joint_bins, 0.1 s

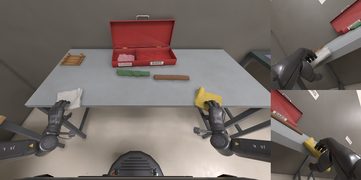R joints 59 79 -121 117 -52 -78 140, 388 -426 849, 71 -19 -68, 64 -23 73, 57, tips 15 12 124, 21 83 125, 4 84 125, -12 82 122, -28 82 109. L joints 61 80 -123 117 -58 -73 143, 389 407 848, 73 9 -68, -67 -16 -73, 56, tips 15 -12 125, 21 -83 125, 4 -84 126, -13 -82 121, -27 -83 109. Torso joints 310. Base. Head 0 49. Camera 81 0 1397, 64 0 -77, 0 -100 0

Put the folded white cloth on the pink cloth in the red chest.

127 127 128 126 125 124 129 124 128 128 128 128 128 128 128 124 128 128 128 128 128 126 128 128 128 128 127 125 128 129 121 128 127 128 128 128 128 128 132 128 128 129 128 128 129 128 128 128 128 128 128 128
